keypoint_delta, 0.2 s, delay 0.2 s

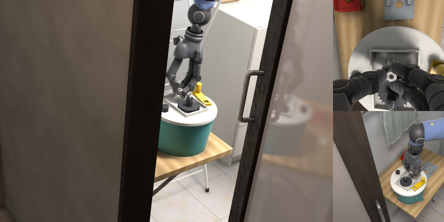R 133 880 1682, -14 99 -10, 83 17 53, 4, tips 0 -14 176, 15 13 177, -15 13 178. Base. Camera 1083, 5 50 86, 100 -10 0

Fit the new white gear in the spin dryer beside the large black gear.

R500510500504500502496499497t500506498i500495498m500495499 B500500500
